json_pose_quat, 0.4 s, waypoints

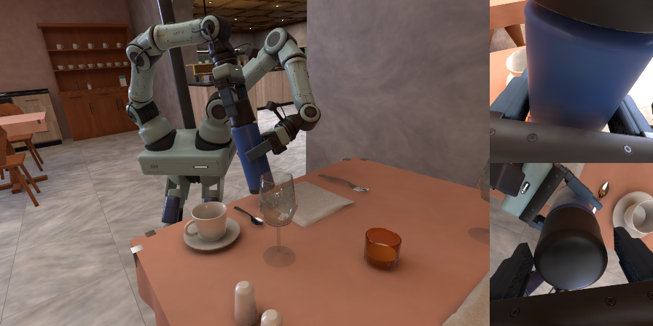R 256 322 1031, 15 24 -96, 98 -17 11, 94. L 283 339 909, 54 -77 -35, -84 -47 -26, 77. Camera 1003 494 1156, -92 -21 -34, -19 98 -7
{"right": {"position": [0.256, 0.322, 1.031], "rotation": [0.044, -0.754, -0.642, -0.135], "gripper": 0.094}, "left": {"position": [0.283, 0.339, 0.909], "rotation": [0.189, 0.669, -0.478, 0.537], "gripper": 0.077}}

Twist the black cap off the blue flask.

{"right": {"position": [0.257, 0.326, 1.016], "rotation": [0.045, -0.753, -0.642, -0.137]}, "left": {"position": [0.283, 0.339, 0.910], "rotation": [0.188, 0.669, -0.479, 0.537], "gripper": 0.066}}
